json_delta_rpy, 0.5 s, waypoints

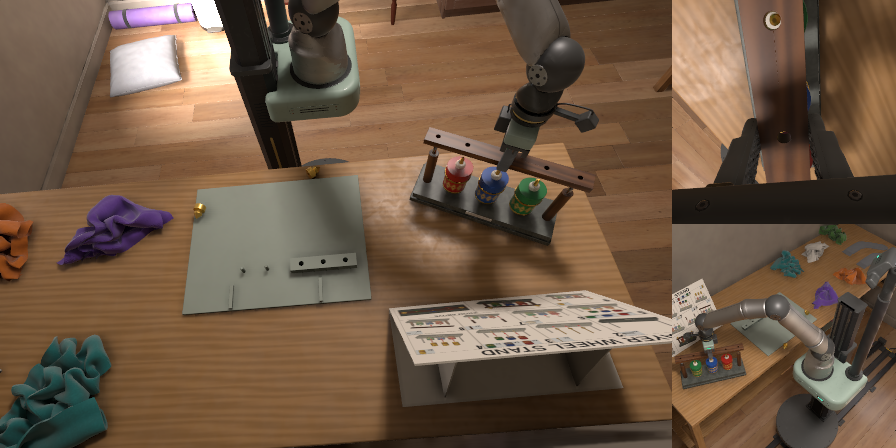R 406 -392 186, 0 0 -100, -46 -89 0, 36. Base. Camera 78 -856 833, -3 47 -88, 100 -6 -6

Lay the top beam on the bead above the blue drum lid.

{"arm": {"position": {"x": -0.3, "y": 0.1, "z": -17.4}, "rotation": {"roll": -0.1, "pitch": -0.3, "yaw": 0.4}, "grip": 0.21}, "base": {"forward": -0.2, "left": 0.0, "turn_left": 0.0}}
